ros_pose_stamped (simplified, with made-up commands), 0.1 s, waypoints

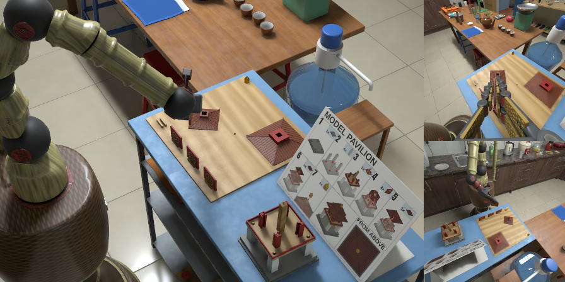R 513 -12 248, 37 63 -69, 86 -51 0, 5. Camera 22 -1242 1507, 28 62 -73, 91 -42 -1
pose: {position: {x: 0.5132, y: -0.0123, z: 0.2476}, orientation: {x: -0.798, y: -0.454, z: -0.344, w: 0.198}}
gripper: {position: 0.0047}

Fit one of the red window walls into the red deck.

pose: {position: {x: 0.5284, y: -0.0664, z: 0.2611}, orientation: {x: -0.836, y: -0.384, z: -0.356, w: 0.165}}
gripper: {position: 0.0000}
